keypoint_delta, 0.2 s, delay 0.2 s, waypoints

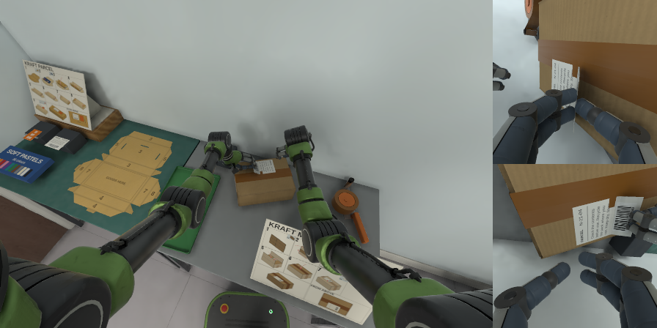R 164 759 601, -34 86 37, -94 -31 -14, 10, tips 0 -14 146, 12 13 147, -12 13 147. L 27 817 586, 78 61 11, -61 79 -9, 0, tips 0 8 144, 12 -5 147, -12 -4 146. Base. Camera 949, 0 81 59, 100 0 0

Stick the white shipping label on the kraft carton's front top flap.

R433542491507502501498500500t500500500i500500500m500501500 L500501499498500502498500502t500490495i500510495m500510495 B500499500
